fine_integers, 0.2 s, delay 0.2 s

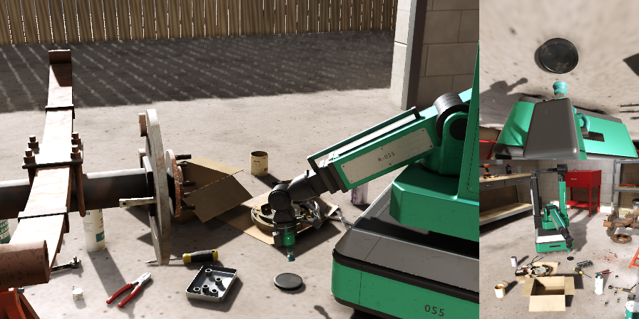R 429 153 73, -21 3 -98, 57 -81 -15, 40. Camera -207 1468 916, 49 -80 -34, -85 -52 -1
42926,15327,7347,-28866,-9302,2887,4000

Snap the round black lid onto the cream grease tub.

43668,15790,5005,-26985,-12721,2888,4000
